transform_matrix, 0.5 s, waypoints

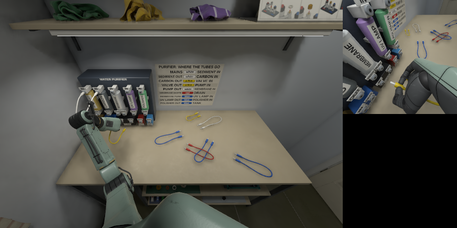R 651 -375 174, 62 -26 -74, -71 -60 -38, 1, tips 24 41 128, 25 68 131, 8 55 76, -14 52 67. Base. Head -63 43. Camera 68 -75 758, 33 -65 -68, -89 -45 0
matrix: 0.343 -0.706 0.620 0.651 -0.756 -0.599 -0.264 -0.375 0.557 -0.378 -0.739 0.174; gripper: 0.001; thumb: 0.024 0.041 0.128; index: 0.025 0.068 0.131; middle: 0.008 0.055 0.076; ring: -0.014 0.052 0.067
base: 0.000 0.000 0.000
head: -1.108 0.749

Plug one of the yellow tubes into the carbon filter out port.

matrix: 0.342 -0.706 0.620 0.651 -0.756 -0.598 -0.264 -0.375 0.557 -0.379 -0.739 0.175; gripper: 0.000; thumb: 0.025 0.047 0.126; index: 0.026 0.062 0.128
head: -1.105 0.749
